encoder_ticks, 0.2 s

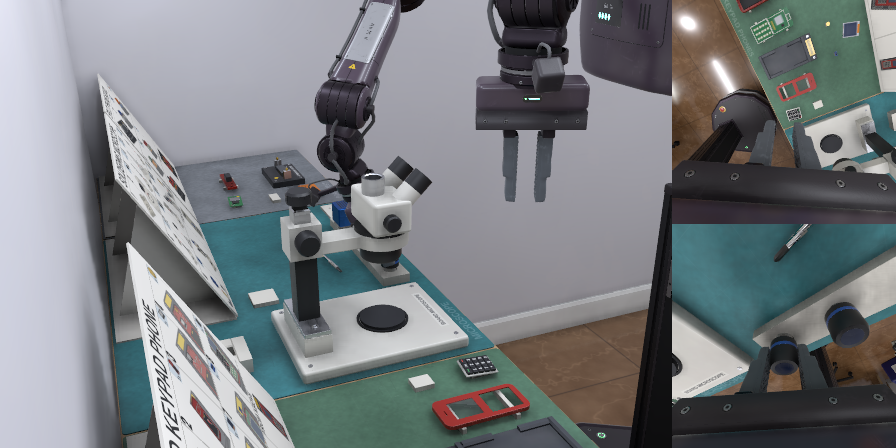R joints 86 25 -127 74 -55 28 -9, 458 -154 45, -32 18 -93, -49 -87 0, 31. L joints 128 51 -125 108 -79 21 23, 466 268 310, -1 0 -100, 88 -47 0, 20. Torso joints 818. Base. Camera 888 914 595, -28 -88 -39, -95 32 -4
3031,2328,600,2887,1423,2369,1949,31,3507,2626,624,3272,1148,2286,2312,20,818,0,0,2048

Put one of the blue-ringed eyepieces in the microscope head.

3076,2368,622,2965,1401,2348,1971,0,3507,2627,624,3273,1148,2286,2312,20,818,0,0,2048
